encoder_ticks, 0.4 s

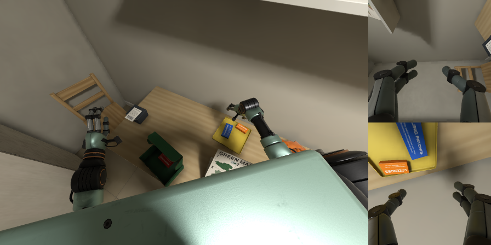R joints 3 32 88 17 -66 -36, 527 -485 163, 41 -24 -88, 75 63 18, 96, tips 0 -57 146, 12 56 147, -12 56 147. L joints -32 8 140 -2 -16 3, 471 235 451, 100 -7 4, 4 10 -99, 50, tips 0 34 146, 12 -33 146, -12 -33 146. Torso joints 891. Base. Camera 119 -17 858, 51 -12 -85, -23 -97 0
2080,2407,3048,2236,1294,1643,96,0,-57,146,12,56,147,-12,56,147,1686,2139,3641,2025,1868,2081,50,0,34,146,12,-33,146,-12,-33,146,891,0,0,2048

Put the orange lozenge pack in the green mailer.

2077,2447,2931,2253,1284,1622,96,0,-57,146,12,56,146,-12,56,147,1686,2140,3640,2022,1868,2084,51,0,34,146,12,-33,146,-12,-33,146,891,0,0,2048
